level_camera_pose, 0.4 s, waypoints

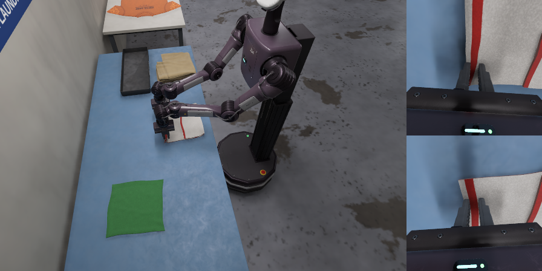R -256 1089 998, -1 100 0, 98 1 21, 15. L -217 1089 815, 1 100 0, 98 -1 21, 14. Base. Camera 1105, 0 80 60, 100 0 0
R436772500499600500598501521015 L446772454501600500598499521014 B500500500

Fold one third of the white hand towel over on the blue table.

R436773500500600500598500521016 L446773454501600500598499521013
